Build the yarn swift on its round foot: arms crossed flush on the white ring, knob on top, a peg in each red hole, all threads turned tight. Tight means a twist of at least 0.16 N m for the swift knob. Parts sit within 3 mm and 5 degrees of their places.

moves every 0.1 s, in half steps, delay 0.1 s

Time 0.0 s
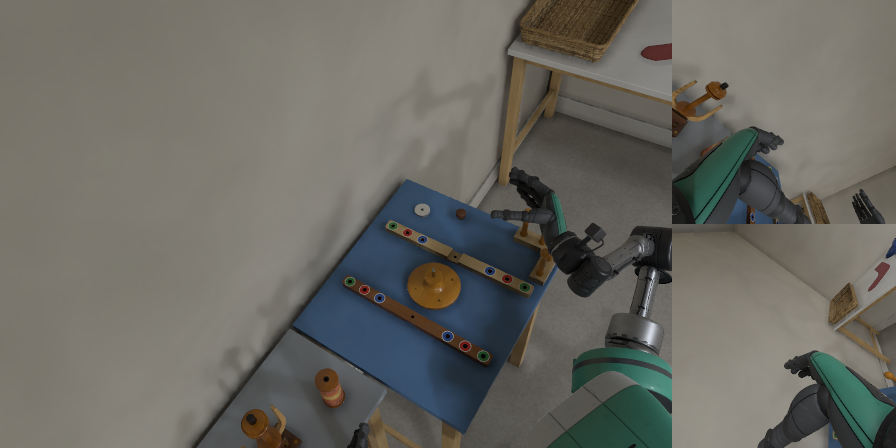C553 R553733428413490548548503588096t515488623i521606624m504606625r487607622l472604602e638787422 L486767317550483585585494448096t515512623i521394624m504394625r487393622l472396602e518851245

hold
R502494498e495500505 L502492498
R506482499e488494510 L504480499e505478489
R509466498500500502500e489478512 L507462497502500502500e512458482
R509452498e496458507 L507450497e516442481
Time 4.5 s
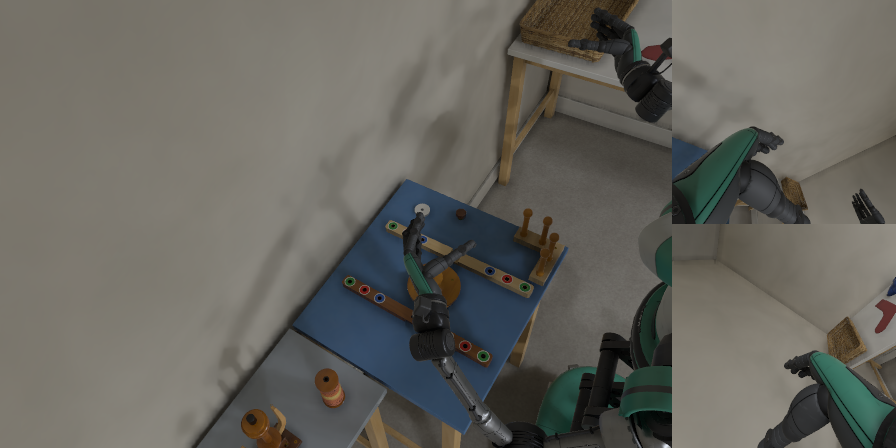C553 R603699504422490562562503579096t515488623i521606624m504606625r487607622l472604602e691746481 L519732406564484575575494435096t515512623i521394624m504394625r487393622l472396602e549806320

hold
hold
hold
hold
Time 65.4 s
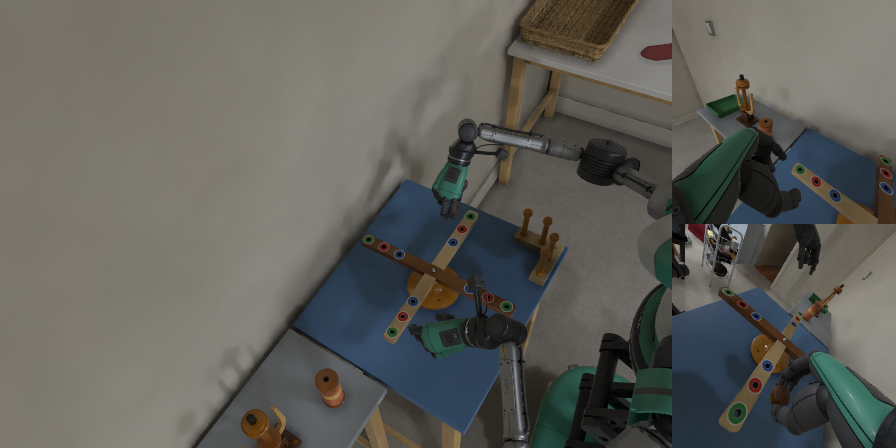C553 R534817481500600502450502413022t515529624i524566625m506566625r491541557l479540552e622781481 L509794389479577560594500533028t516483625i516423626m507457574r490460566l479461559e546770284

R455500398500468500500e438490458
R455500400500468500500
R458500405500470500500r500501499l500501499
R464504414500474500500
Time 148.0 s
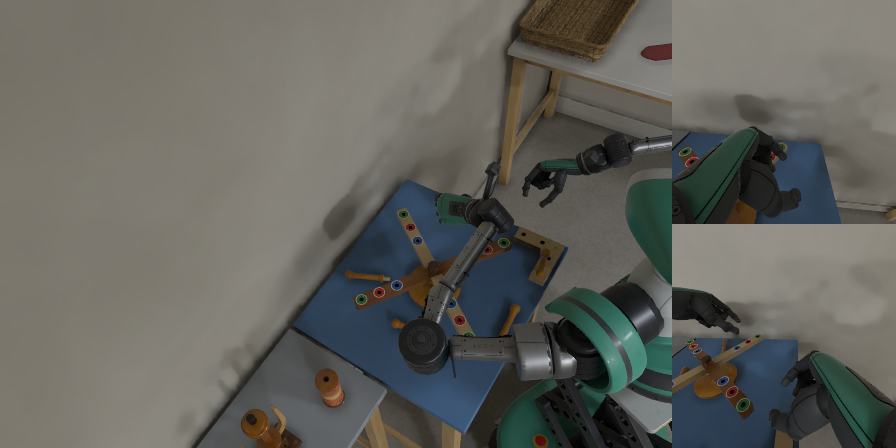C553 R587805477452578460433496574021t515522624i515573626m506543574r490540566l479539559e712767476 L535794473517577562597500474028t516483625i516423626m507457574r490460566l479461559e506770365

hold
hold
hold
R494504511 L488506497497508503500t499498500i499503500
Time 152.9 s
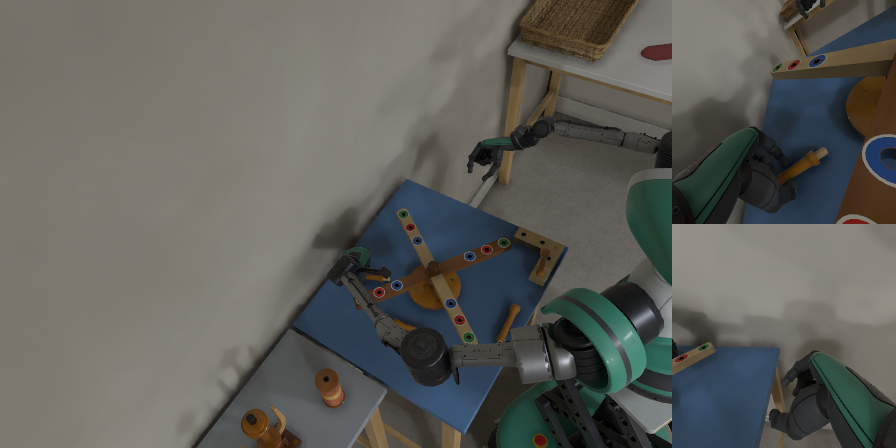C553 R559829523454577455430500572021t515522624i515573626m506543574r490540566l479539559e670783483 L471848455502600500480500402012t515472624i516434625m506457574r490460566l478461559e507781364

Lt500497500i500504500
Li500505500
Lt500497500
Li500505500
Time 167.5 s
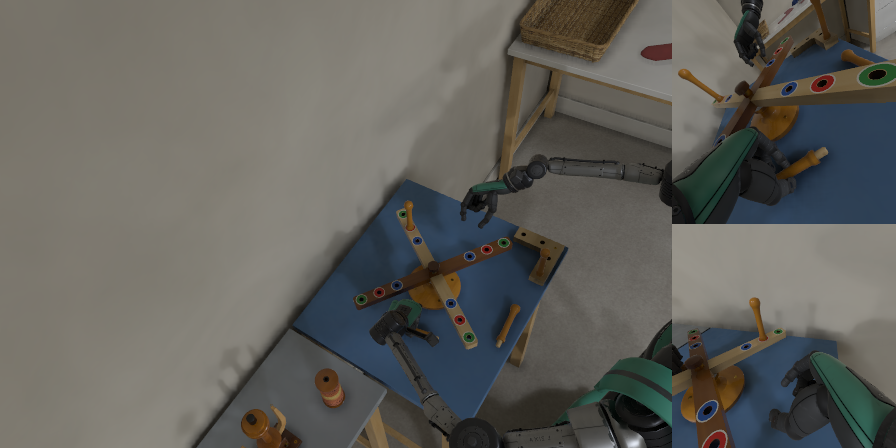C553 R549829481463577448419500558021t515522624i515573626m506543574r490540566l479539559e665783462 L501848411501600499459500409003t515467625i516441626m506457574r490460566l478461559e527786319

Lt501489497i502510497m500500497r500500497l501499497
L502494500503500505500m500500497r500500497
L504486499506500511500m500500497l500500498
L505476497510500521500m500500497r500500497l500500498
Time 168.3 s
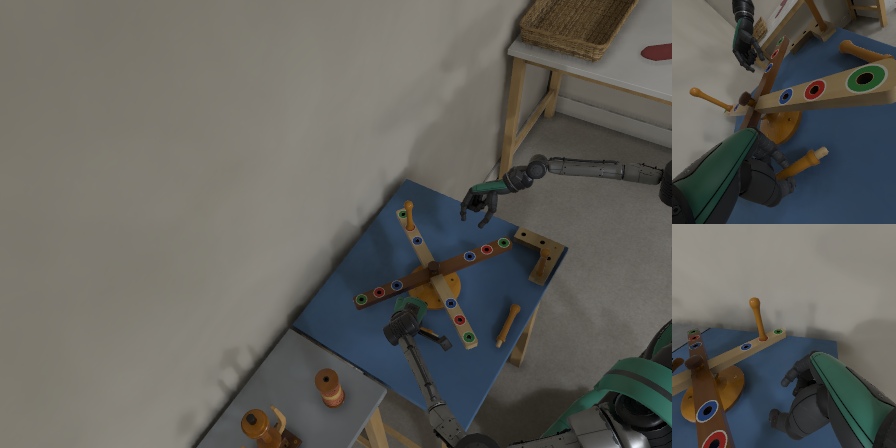C553 R549829481463577448419500558021t515522624i515573626m506543574r490540566l479539559e665783462 L501842411481598508460500409002t515466624i516441626m507456567r490459559l479460553e527783310

L497460505518500537500
L494462511518502537500
L488462518518502537500t502490497m500499499r499499499
L483462521518500537500
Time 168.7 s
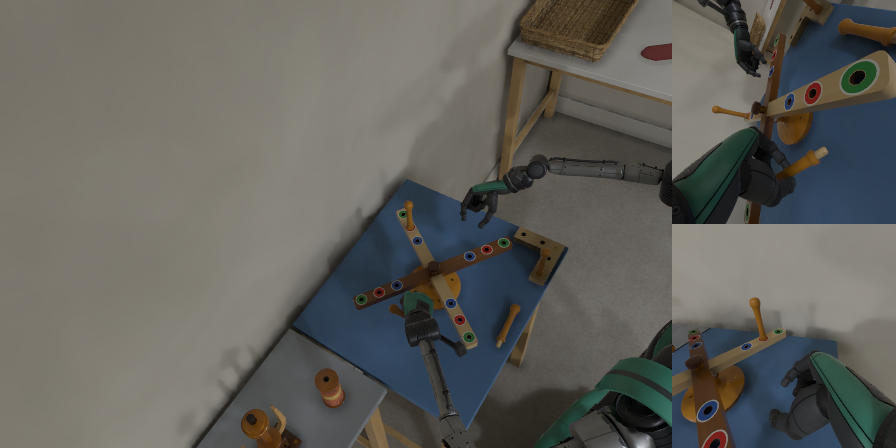C553 R549829481463577448419500558021t515522624i515573626m506543574r490540566l479539559e665783461 L500833413457588520459501409002t515466624i516441626m507456564r490459557l478459551e528778302

L481462522518500537500
L479460520518500539500
L479460522518500539500
L479462522518500539500
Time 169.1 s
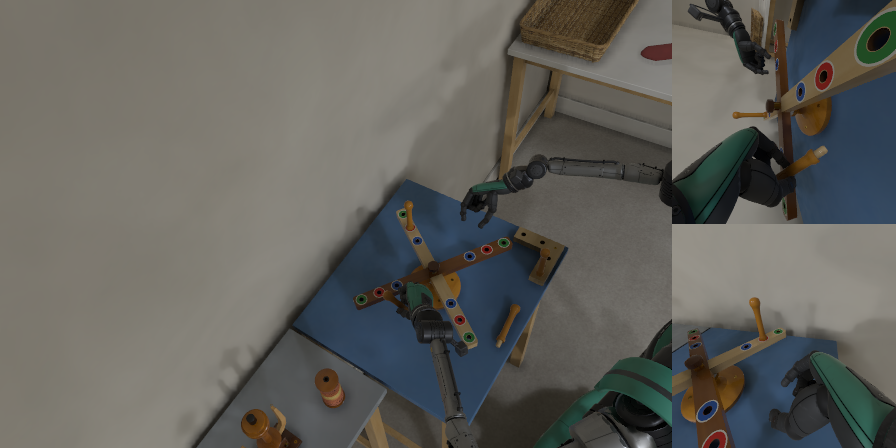C553 R549829481463577448419500558021t515522624i515573626m506543574r490540566l479539559e665783461 L495825418436571530458502409003t516466624i516441626m507455563r490458556l478458551e528778300

L478464524518500537500
L479464522518500537500
L478462524518500539500
L476462523518500539500
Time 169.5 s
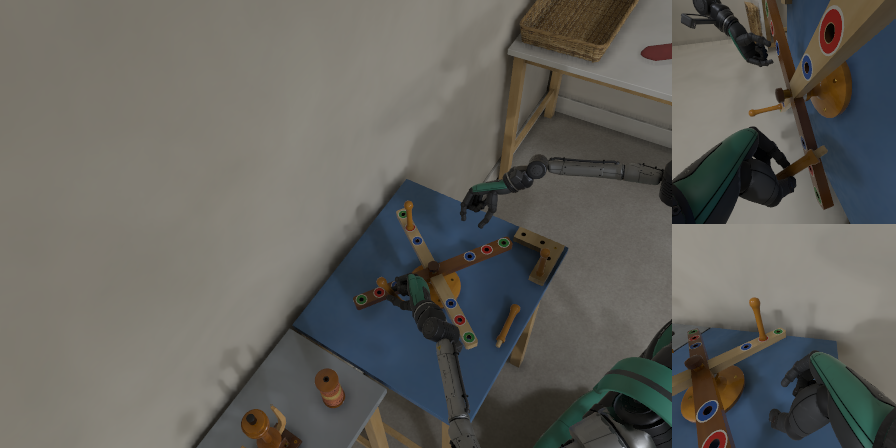C553 R549829481463577448419500558021t515522624i515573626m506543574r490540566l479539559e665783461 L490817423421548538458502409003t516466624i516441626m507455563r490458556l478458551e529781300

L474462523518500539500
L476468523518500539500
L479480522518500539500
L484500515514498530500e521560517
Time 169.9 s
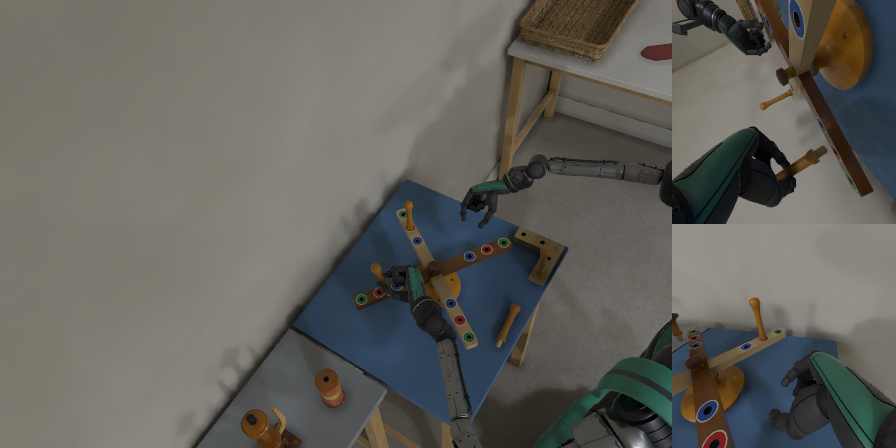C553 R549829481463577448419500558021t515522624i515573626m506543574r490540566l479539559e665783461 L485808428412521542457502410003t516466624i516441626m507455563r490458556l478458551e531789303

L492520507508498518500e520550511
L498522502504500509500
L500514500
L500502500
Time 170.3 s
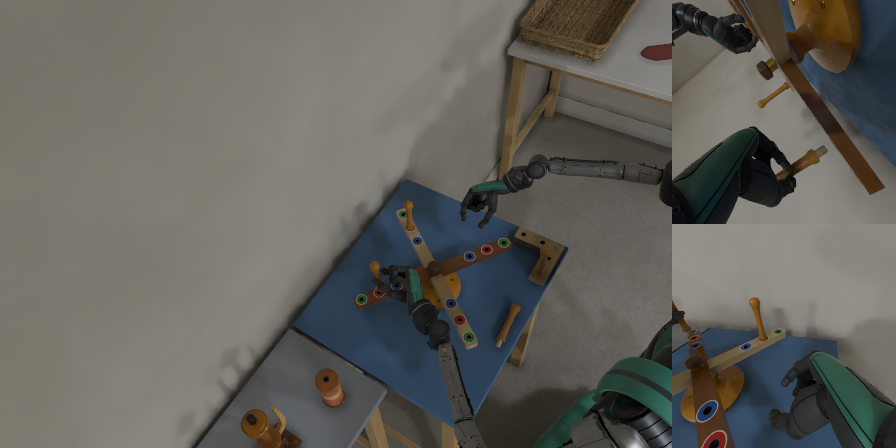C553 R549830481463577448419500558021t515522624i515573626m506543574r490540566l479539559e665783461 L483810430410505543457502410003t516466624i516441626m507455563r490458556l478458551e534799305

hold
hold
hold
L498504500500500502500
L498510500501500504500
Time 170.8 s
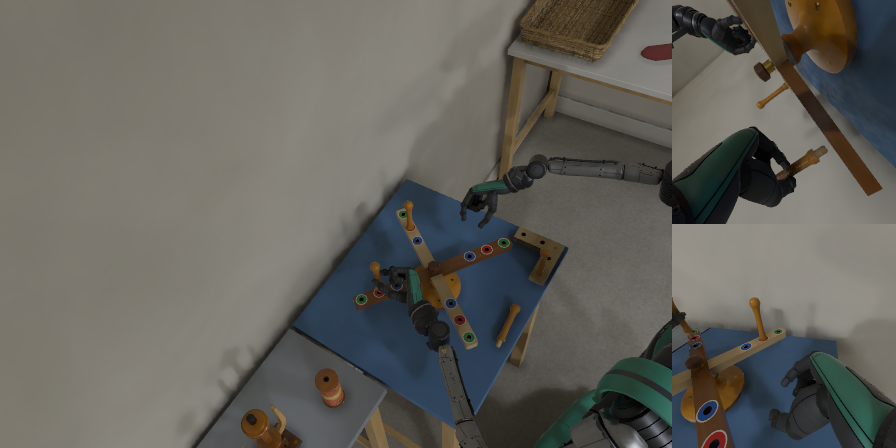C553 R549829481463577448419500558021t515522624i515573626m506543574r490540566l479539559e665783461 L483811430410504543457502410003t516466624i516441626m507455563r490458556l478458551e535800306

L498518500
L500520500
L500514500
hold
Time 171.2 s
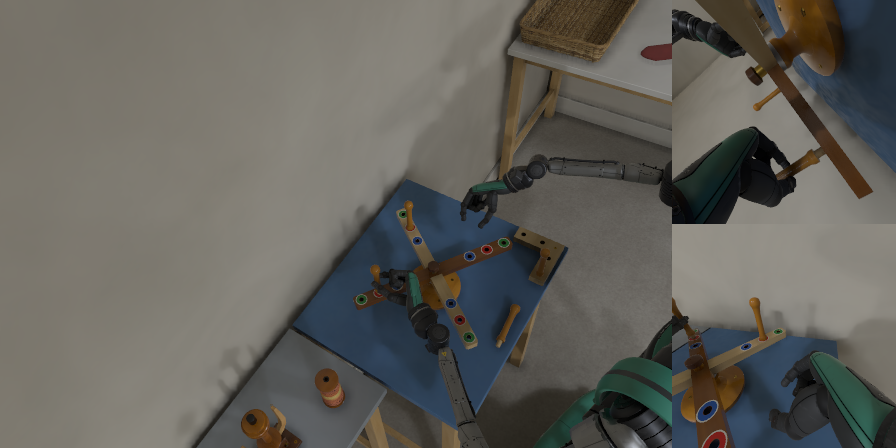C553 R549829481463577448419500558021t515522624i515573626m506543574r490540566l479539559e665783461 L482814430410503543457502410003t516466624i516441626m507455563r490458556l478458551e537803306

hold
hold
L500506500
L500514500
L500516500
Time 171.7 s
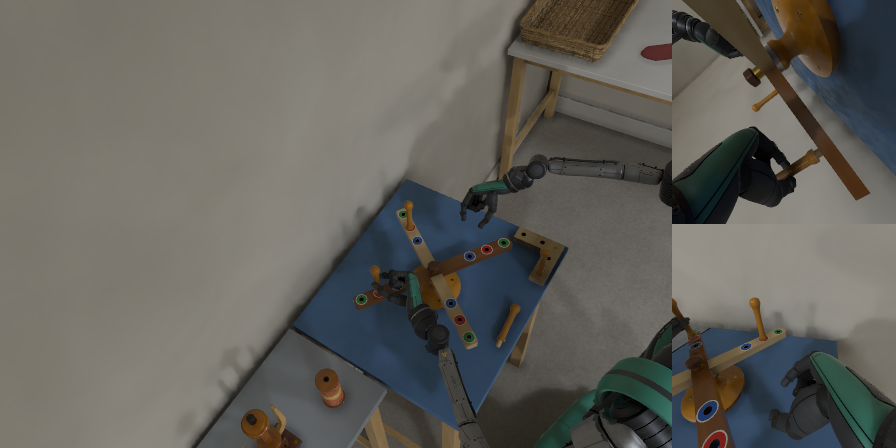C553 R549829481463577448419500558021t515522624i515573626m506543574r490540566l479539559e665783461 L482815430410503543457502410003t516466624i516441626m507455563r490458556l478458551e537804306

L500512500
hold
R500496500 Lt501492498i501508497r500499499
R500484500 Lt500497499i500503499r500499500
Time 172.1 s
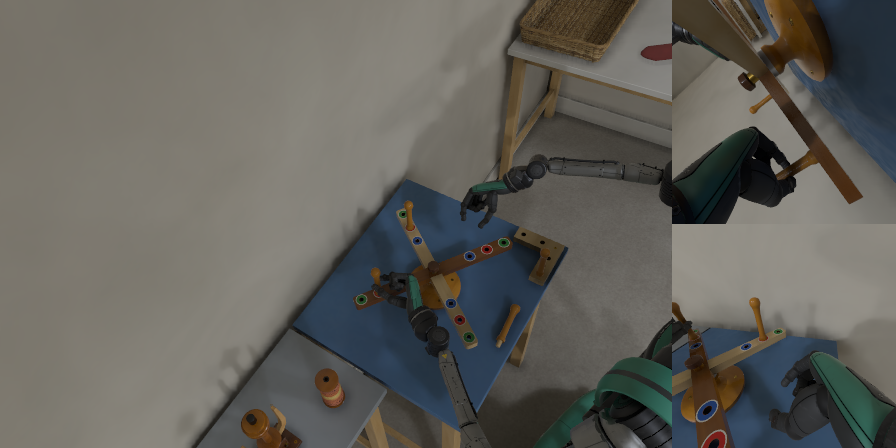C553 R549829481463577448419500558021t515522624i515573626m506543574r490540566l479539559e665783461 L482817430410502543457502410003t516466624i516441626m507455563r490458556l478458551e539807307

R501466496502500498500 Lt500501500i500499500r500501500
R503440484505500497500 Lt500501500i500499500r500501500
R507426467510498494500 Lt500502500i500498500
R515448434514498491500 Lt500502500i500498500
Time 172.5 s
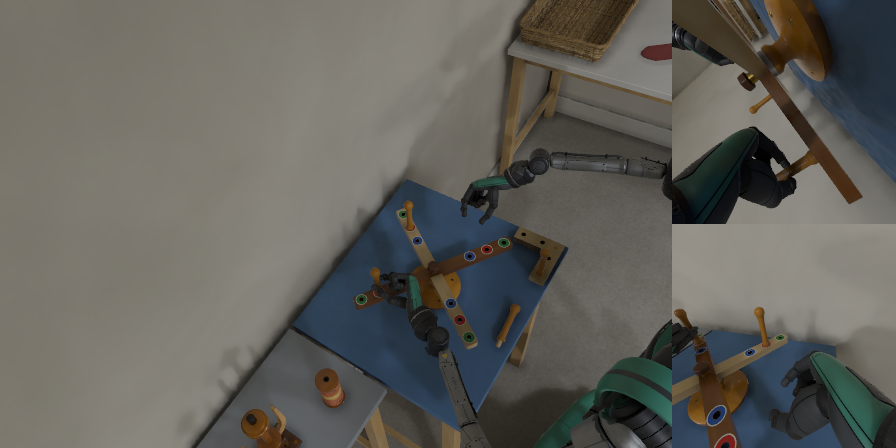C553 R549821479464578450419500558021t515522624i515573626m506543574r490540566l479539559e666780463 L482818430410502543457502410005t515468624i516439626m507455563r490458556l478458551e539807307

R519482404517498489500e532452511 L502500498t500506500i499494500m500500502r500500501l500501501
R523510386517496487500e527458508 L502500498t500508500i499491500m500501505r500501504l500501504
R523516384517496487500 L502498498m500501504l500501503
R524522382517498487500 L505500497m500501507r500501506l501501506
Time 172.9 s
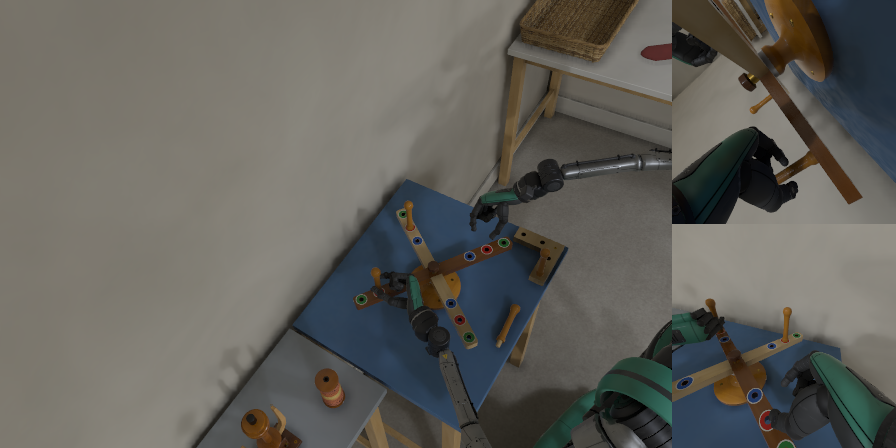C553 R553818460471586458417499556021t515522624i515573626m506543574r490540566l479539559e673770465 L483817430410502543457502410015t515474624i515432626m507456566r490459559l478460553e539807307

R523518384517498487500 L511498494m499500506
R523520384517496487500 L521498490498500500500m499500506r500500504l501501504
R522518384517496489500 L531496482498502498500m500500502r500500502
R522520384517498489500e457496492 L540492458494504490500m500500502r500500502
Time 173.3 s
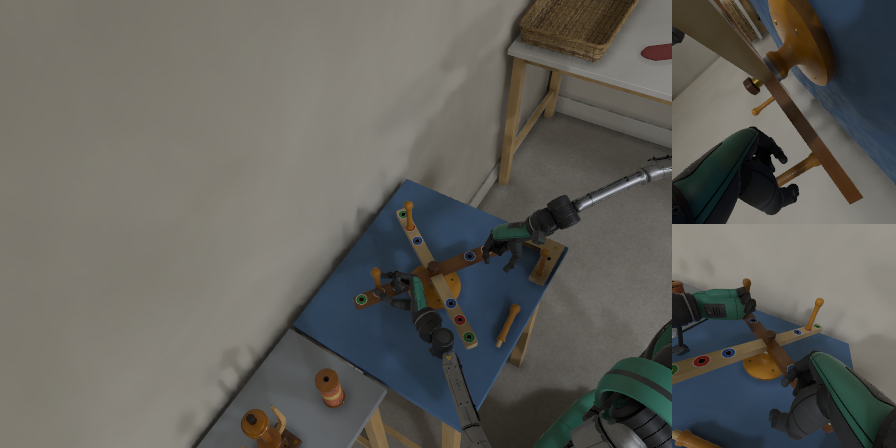C553 R558823437479593469416499554021t515522624i515573626m506543574r490540566l479539559e672767465 L485817428410503543457501410019t515477624i515429626m506457573r490460564l479461559e539806305

R523522388517498487500e447494488 L546484432489506483500m500500501
R518528408515498489500e448500486 L537476406485510476500
R511534431510498492500 L526472393484512472500
R505544460505498495500 L517470395482512471500
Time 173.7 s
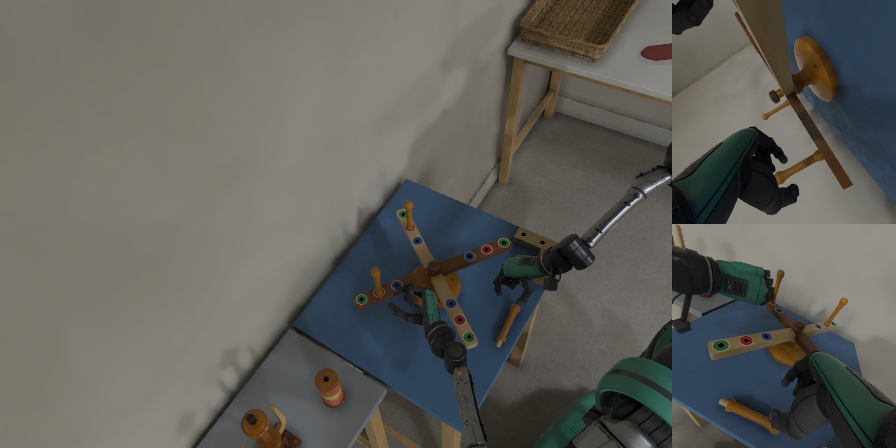C553 R563828417486597479415499553021t515522624i515573626m506543574r490540566l479539559e662767463 L493814414413517547452500412019t515477624i515429626m506457574r490460566l479461559e536791291

R500544482505498497500e486514497 L518470408483512474500e516318444
R499540494e485518495 L516474418483512476500e530352455
R499530496 L511478423486508479500e545408453
R499526496 L506482426488506481500
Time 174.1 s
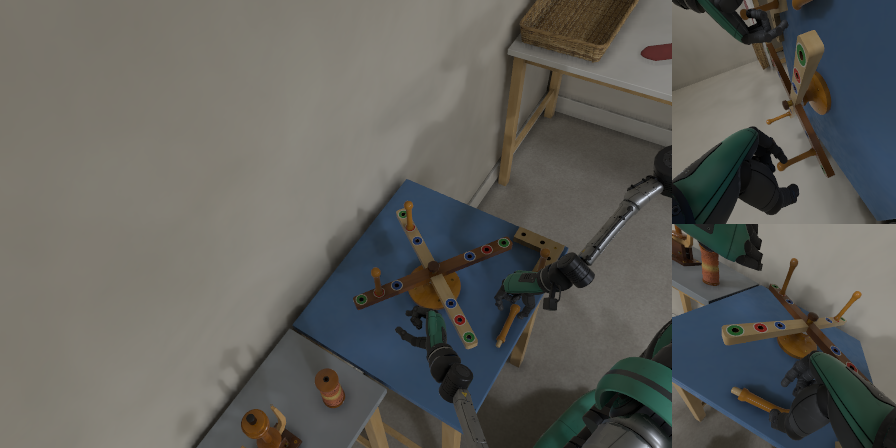C553 R563836413488597481415499552021t515522624i515573626m506543574r490540566l479539559e657770461 L497810396422537551445499417019t515477624i515429626m506457574r490460566l479461559e539758278

R497516497 L506484436489506483500
L505486450491504486500e537496463
L503492468494504490500e523492478
L501496484497502495500e510494494
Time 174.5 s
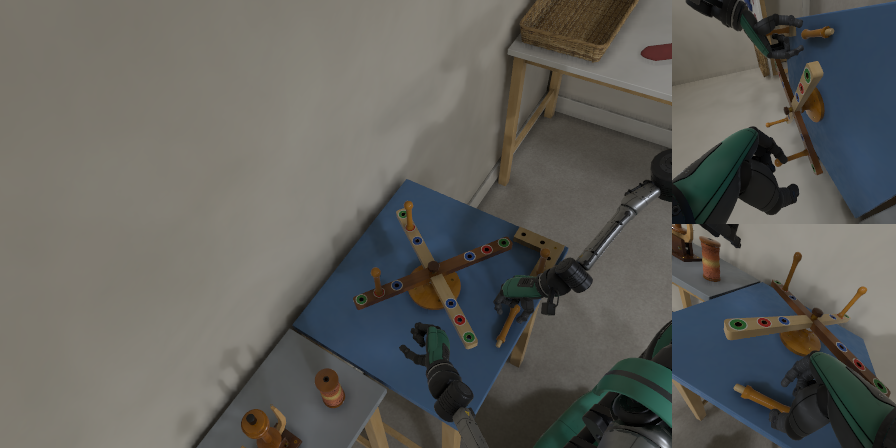C553 R563839412488597481415499552021t515522624i515573626m506543574r490540566l479539559e656773460 L499807384429549551442500418019t515477624i515429626m506457574r490460566l479461559e548754269

R502502502500500498500 Le502500500
hold
hold
hold
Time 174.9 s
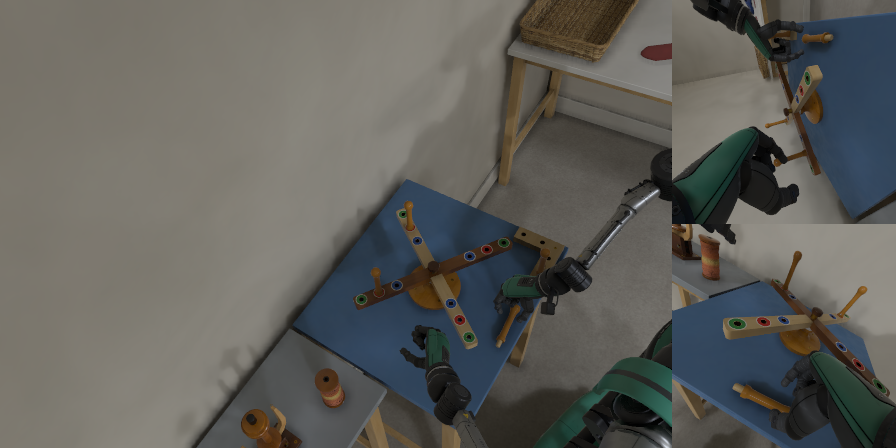C553 R563839413489598481415500552021t515522624i515573626m506543574r490540566l479539559e656773460 L499807383430550551442500419019t515477624i515429626m506457574r490460566l479461559e549753268

R498510498t500502500i500496500
R499522496500498502500t500504500i500494500
R499532496t500504500i500494500
R498534498498498500500t500504500
R498532498t500501500i500497499
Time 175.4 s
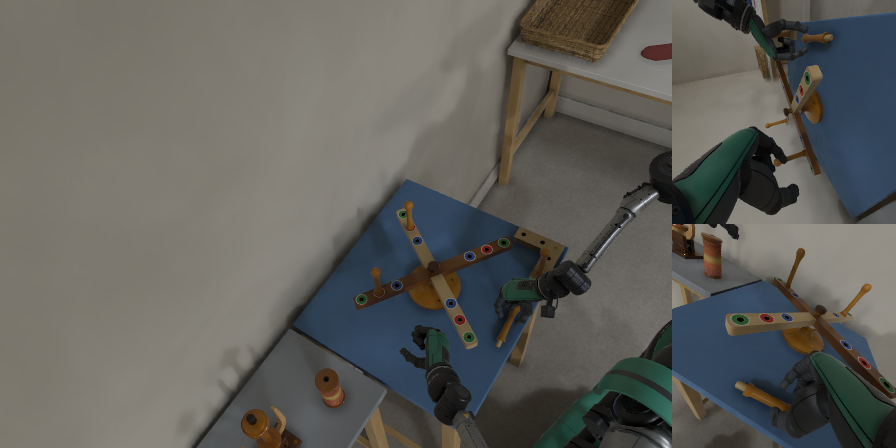C553 R563843412488597481414500552015t515525624i515568626m506543574r490540566l479539559e655775460 L499807383430550551442500419019t515477624i515429626m506457574r490460566l479461559e549753268

R499526496t500505499i501493498m500500499r500500499l500500499
R500516498t500503500i501495500m500500501r499500500l500499500
R500506500t500503501i500497501r499500500
R500502500t500502501i500499501m500500501r500500501l500500501
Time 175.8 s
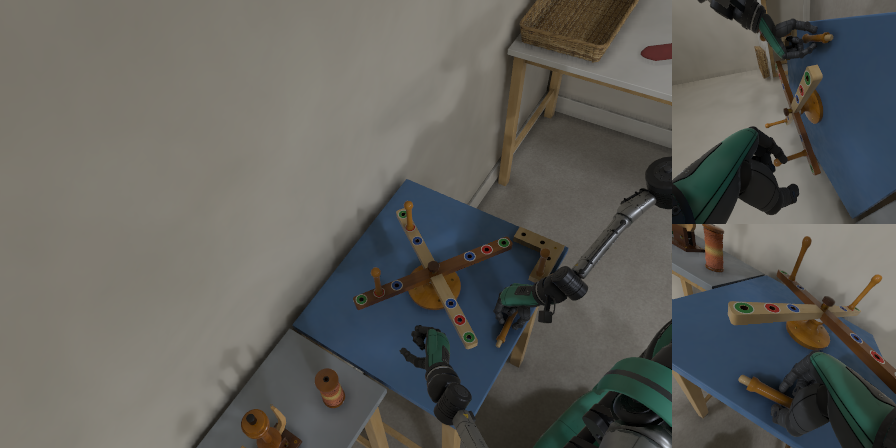C553 R562848411489597480414500551008t515529624i516562625m506543574r490540566l479539559e655778459 L499807383430550551442500419019t515477624i515429626m506457574r490460566l479461559e549753268

Rt500504500i500495500
Rt500506500i501494500
Rt500506500
Rt500503499i500497499r500500499
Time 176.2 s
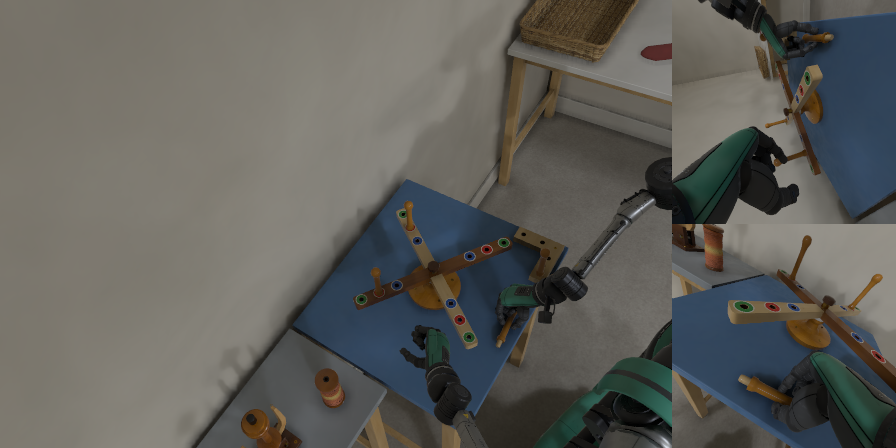C553 R562849411489597480414500551004t515532625i516559626m507543575r490540566l478539560e655779459 L499807383430550551442500419019t515477624i515429626m506457574r490460566l479461559e549753268

Rt501507497i501492496m500500497r500500498l501500498
Rt501510496i502489495r500500497l501500497
Rm500500497r500500497
Rt501511497i502490497m500500497r500500497l501500497
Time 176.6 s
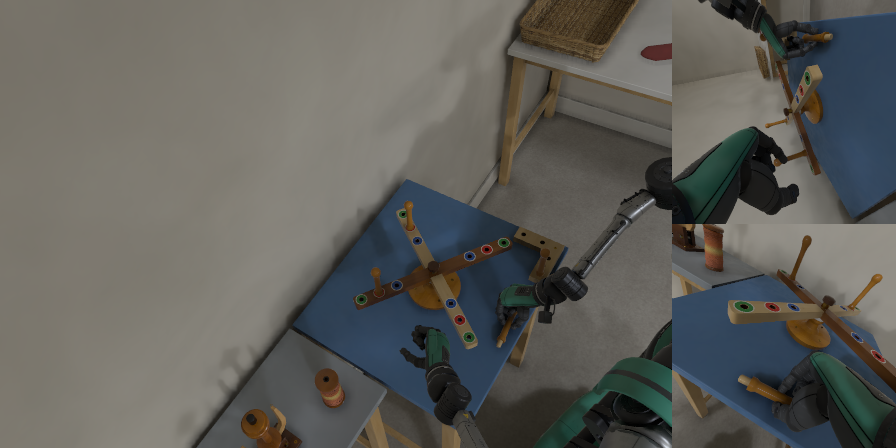C553 R562849411489597480414500551003t515533624i516558625m507544572r490540565l479539558e655779459 L499807383430550551442500419019t515477624i515429626m506457574r490460566l479461559e549753268

R500490500502498500500m500500497r500500497
R500476500506496501500i501490497m500500497r500500497l501500498
R500456498514492503500m500500497r500500497l500500498e495468503
R499436496521486505500e489454502
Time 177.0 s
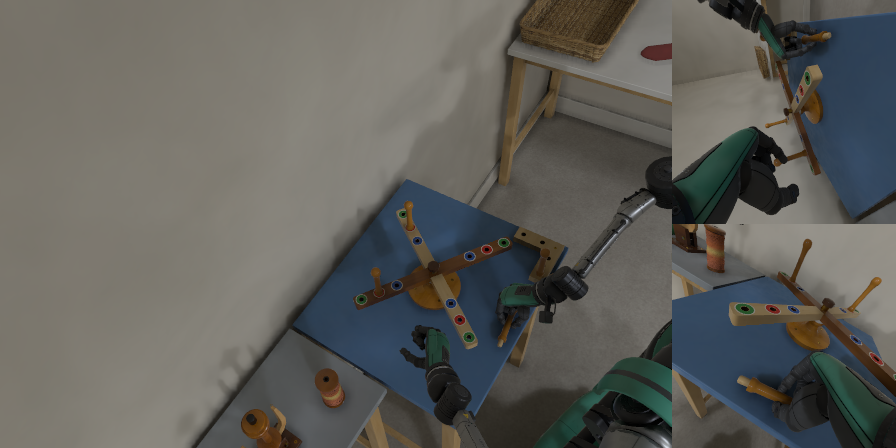C553 R562847411489598482413499550003t515533624i516558625m507544569r490540561l479539555e655778459 L499807383430550551442500419019t515477624i515429626m506457574r490460566l479461559e549753268

R493430492527480506500m500500497r500501497l500500498e485448501
R489440494531478507500e482456496
R485454493531478507500m500500497l500501498e477462491
R484462490533478507500
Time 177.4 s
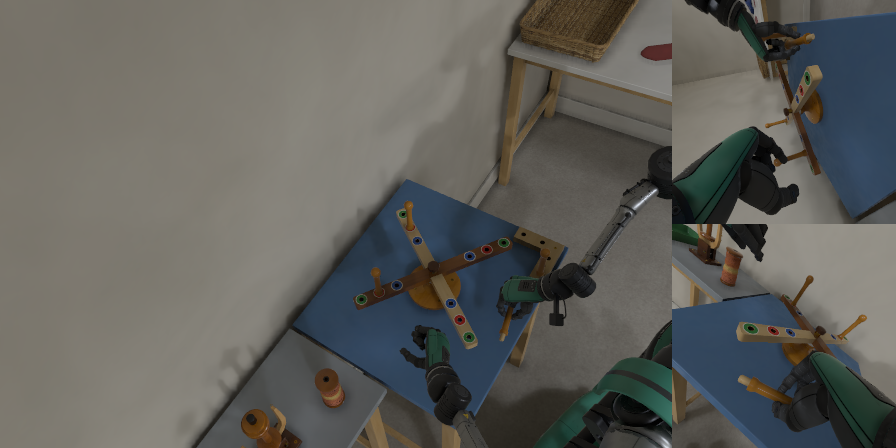C553 R561835411486599498408488538003t515533624i516558625m507544566r491540558l479539553e652769459 L499807383430550551442500419019t515477624i515429626m506457574r490460566l479461559e549753268

R484468490534476505500m500501498r499501499
R483468492534476505500
R483468492531478507500m500501499l500501499
R483470492531478507500r500501499
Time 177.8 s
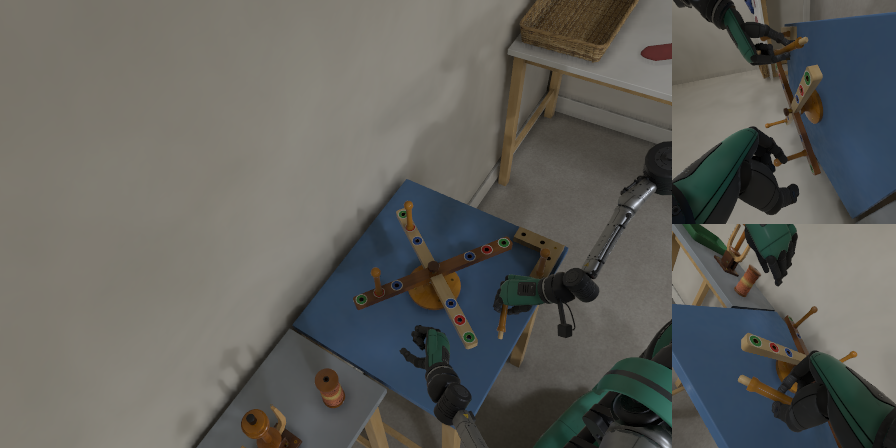C553 R557827410480596518404477518003t515533624i516558625m507545564r490541557l479540552e648762457 L499807383430550551442500419019t515477624i515429626m506457574r490460566l479461559e549753268

R483470492531478507500
R483468492533476507500e485466486
R485470493533476507500e485464484
R485470493533478507500
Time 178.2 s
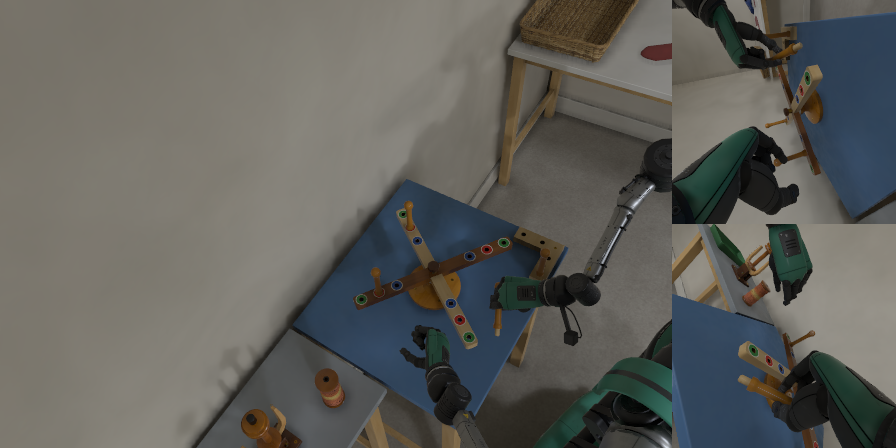C553 R553821409471589535405470497004t515533624i516558625m507545563r490542556l478541551e644756455 L499807383430550551442500419019t515477624i515429626m506457574r490460566l479461559e549753268

R483472494531478507500
R481472494531478507500
R481474494531478507500
R481476492533476507500
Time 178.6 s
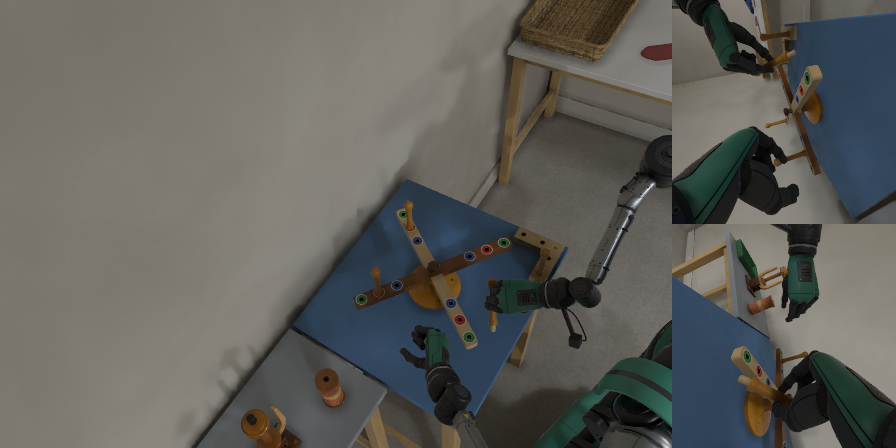C553 R549815409460578549408469475004t515533624i516558625m507545563r490542556l478541551e642750452 L499807383430550551442500419019t515477624i515429626m506457574r490460566l479461559e549753268

R479478493533476507500e491474486
R477478495533478507500e492476488
R475480494531478507500e493500494
R475484494531478507500e494512499
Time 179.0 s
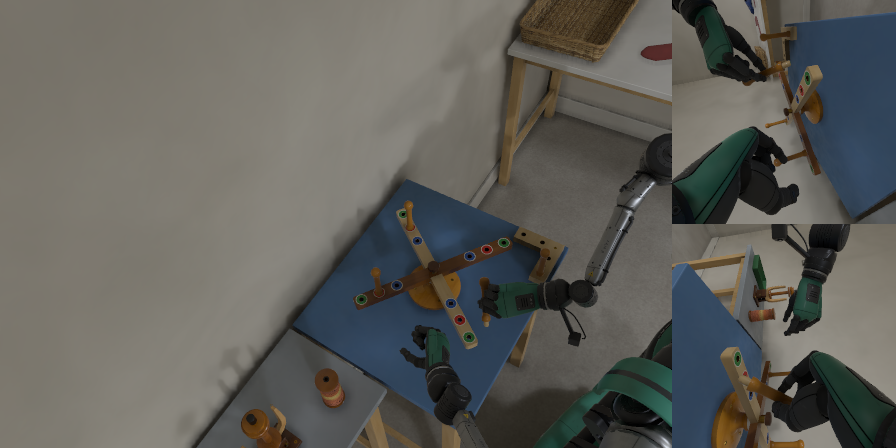C553 R545810408448563558416473454004t515533624i516558625m507545563r490542556l478541551e640746449 L499807383430550551442500419019t515477624i515429626m506457574r490460566l479461559e549753268

R473486494531476507500e494512499
R470486495533476507500e496516501
R470488495533478507500
R470486495533478507500
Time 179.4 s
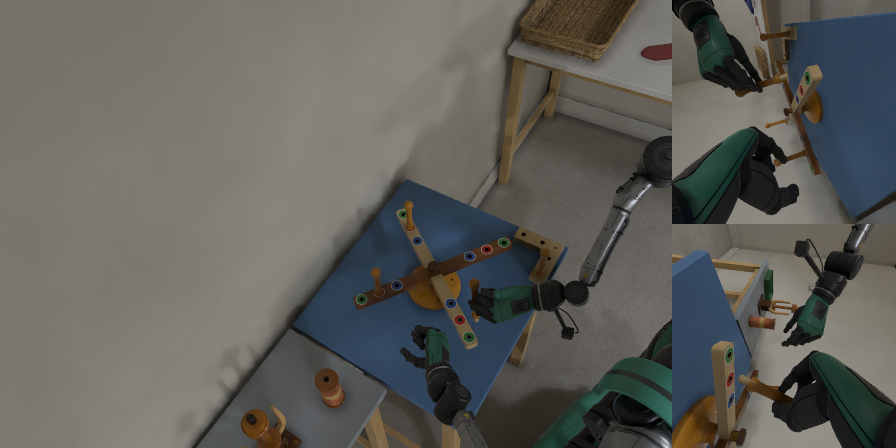C553 R538806407436547561426482435004t515533624i516558625m507545563r490542556l478541551e639748449 L499807383430550551442500419019t515477624i515429626m506457574r490460566l479461559e549753268

R473498494531478507500e496514501
R476514497529478506500e496542507
R485530501523482505500e503558515
R493534503518488504500e502552511
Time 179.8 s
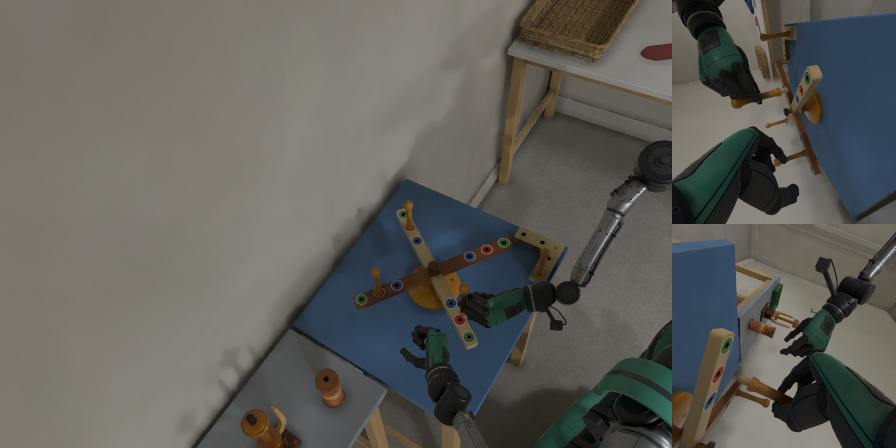C553 R532805405425530558437495422004t515533624i516558625m507545563r490542556l478541551e638751449 L499807383430550551442500419019t515477624i515429626m506457574r490460566l479461559e549753268

R500528502510494502500
hold
hold
hold
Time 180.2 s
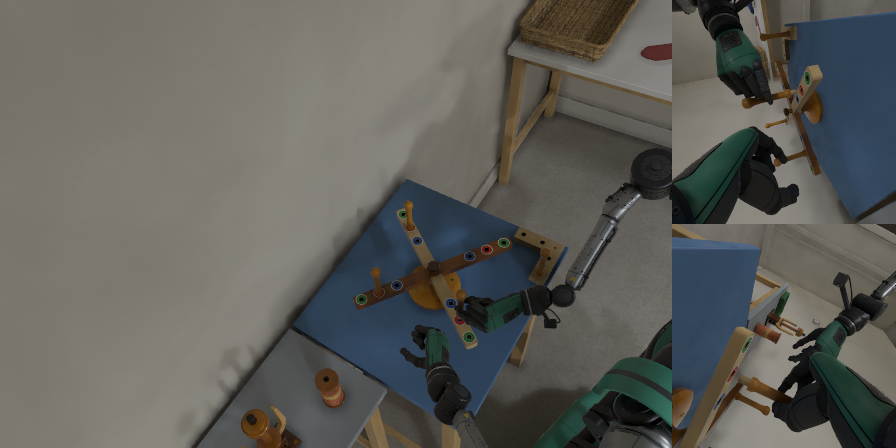C553 R531811406421524556442501418004t515533624i516558625m507545563r490542556l478541551e638759451 L499807383430550551442500419019t515477624i515429626m506457574r490460566l479461559e549753268

hold
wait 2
R500506500
R500514500498500502500
R500520500
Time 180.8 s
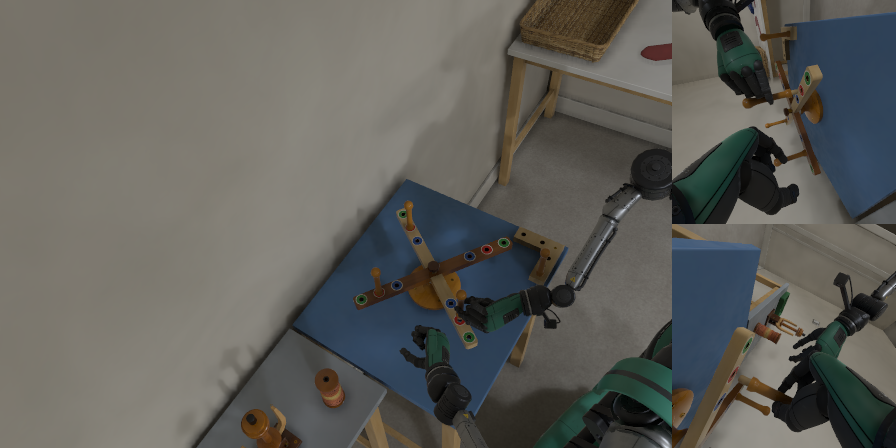C553 R531811406421524556442500418004t515533624i516558625m507545563r490542556l478541551e638759451 L499807383430550551442500419019t515477624i515429626m506457574r490460566l479461559e549753268

R502520500e502530502
R500514500e505522505
hold
hold
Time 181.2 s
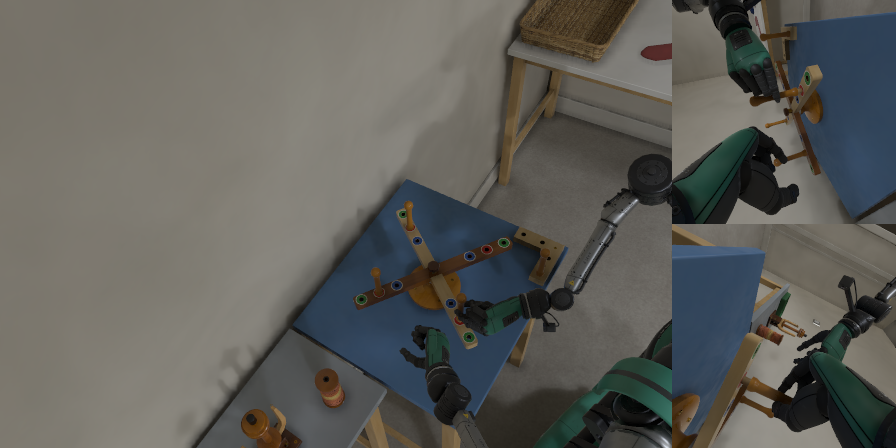C553 R531815406421524556442499418004t515533624i516558625m507545563r490542556l478541551e638764451 L499807383430550551442500419019t515477624i515429626m506457574r490460566l479461559e549753268

hold
R502508500
R502516500
R500518500
R500514500
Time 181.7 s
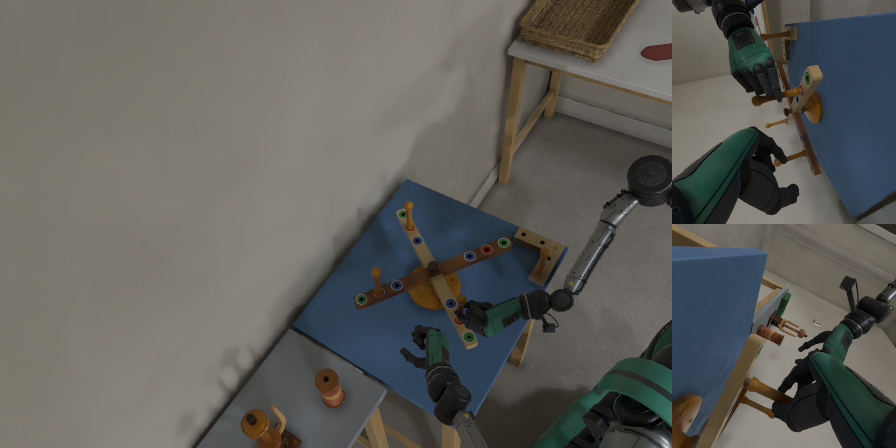C553 R532817406421524556442499418004t515533624i516558625m507545563r490542556l478541551e639765451 L499807383430550551442500419019t515477624i515429626m506457574r490460566l479461559e549753268

R500508500t502511497r500501500l500501500
hold
hold
hold
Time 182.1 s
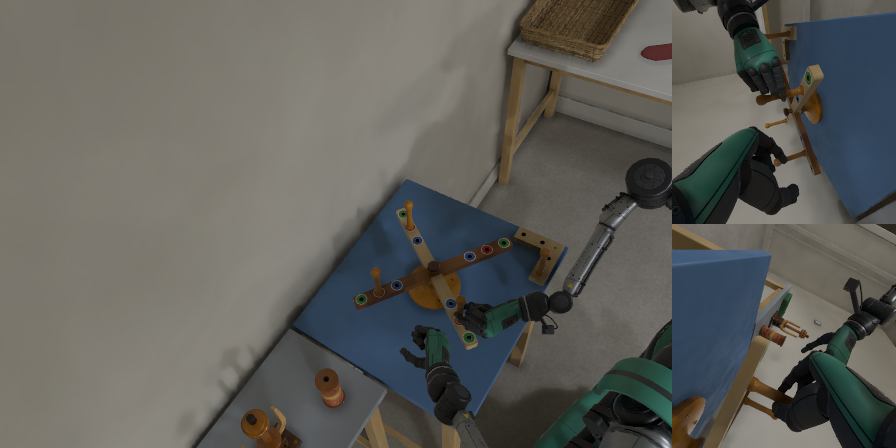C553 R531818406421524556442499418003t515533624i516558625m507545563r490543556l478542551e638767451 L499807383430550551442500419019t515477624i515429626m506457574r490460566l479461559e549753268

hold
hold
R502500500
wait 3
R500500502t501505499i501495499
R498502502t500499500i500499500
Ri500501500
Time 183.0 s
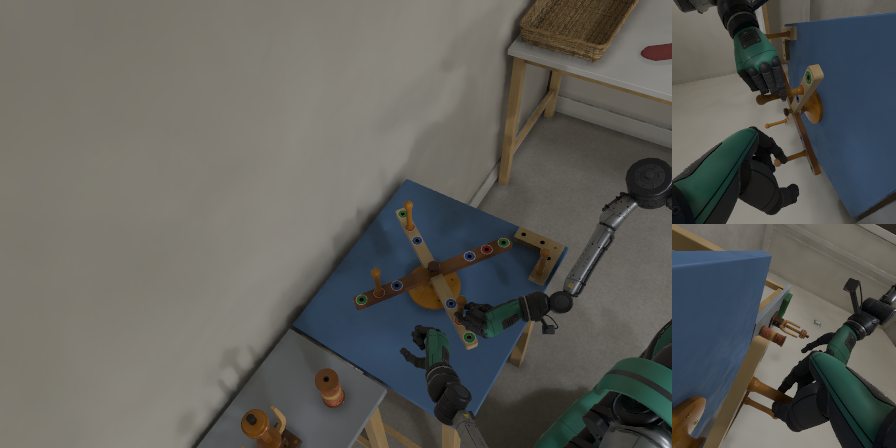C553 R532819406421524556442499418004t515533624i516558626m507545563r490543556l478542551e639767451 L499807383430550551442500419019t515477624i515429626m506457574r490460566l479461559e549753268

R500500500t500498500i500501500
R502498500t500498500i499502500
Rt500497500i499503500
R502498498t500492500i499509500m500498503r500499502l501498502
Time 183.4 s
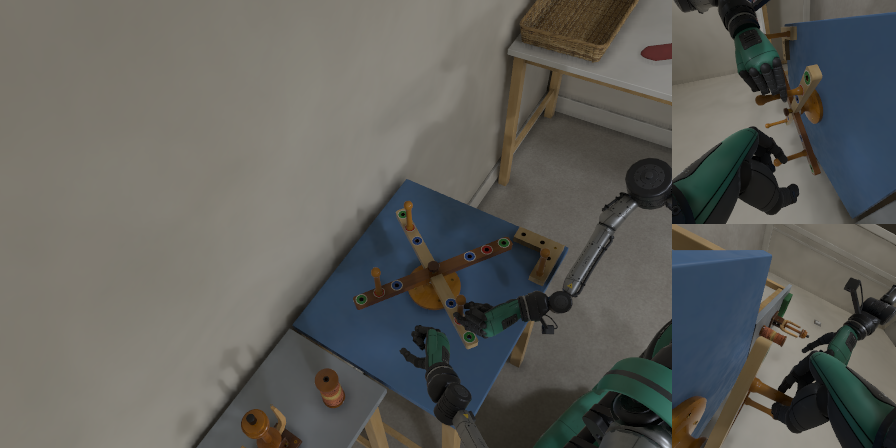C553 R531819406421524556442499418007t515531624i516560626m507545563r490543556l478542551e639767451 L499807383430550551442500419019t515477624i515429626m506457574r490460566l479461559e549753268

R503498497t500494500i499509500m500499504r500498506l500499503
R505498495m500499508r500499505l501498505
R508496493498502500500r500499503l500499503
R512494492492504498500t500499500i500501499r500500502
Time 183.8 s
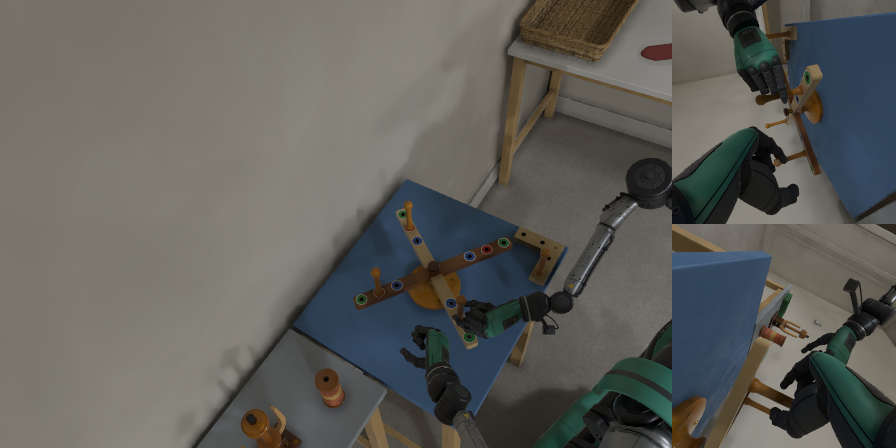C553 R532819405421524556442499418017t515524624i515569626m507544568r490541561l478541554e639767451 L499807383430550551442500419019t515477624i515429626m506457574r490460566l479461559e549753268

R514492491484508499500m499500502r500500502l500500502
R520492486474512496500m499500502r500500502
R525488481468514495500m499500502r500500502e505506503
R524484483464516496500m500500502r500500502l500500502e505506503
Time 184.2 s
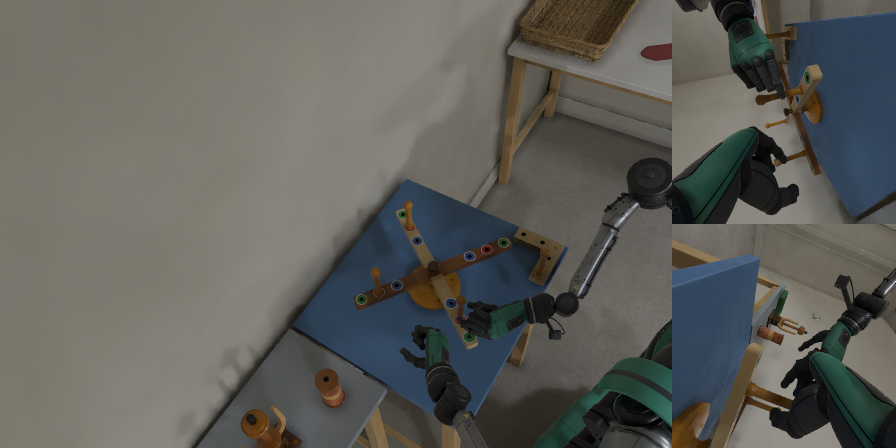C553 R535818403424531557438492422018t515523624i515570625m506543572r490541563l478540557e640768452 L499807383430550551442500419019t515477624i515429626m506457574r490460566l479461559e549753268

R520480486462518496500
R514474491462518496500r500500502
R507466495464516496500r500499501l501500501
R502462500464516496500
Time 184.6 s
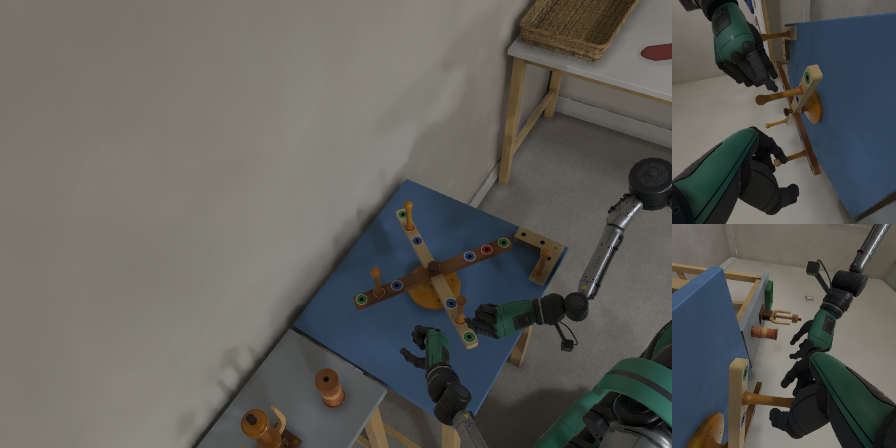C553 R539814400432548555429475434019t515523624i515570625m506543574r490541565l478540559e641770453 L499807383430550551442500419019t515477624i515429626m506457574r490460566l479461559e549753268

R502460502464516494500l501499501
R505460505462518496500e509492506
R510464512464518496500
R518470520464516496500
